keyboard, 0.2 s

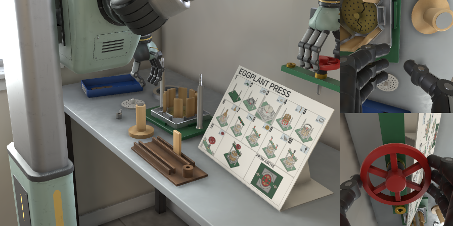R 410 416 1335, 0 100 0, -84 0 -54, 93, tips 0 -57 145, 23 48 146, 0 54 146, -23 50 147. L -79 614 1728, 8 100 5, -84 10 -53, 20, tips 0 20 145, 23 -18 146, 0 -18 147, -23 -18 147. Base. Camera 780, 0 39 92, 100 0 0

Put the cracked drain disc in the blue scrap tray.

R> d1 x15 L> d37 r6 s14 i2 q1 l2
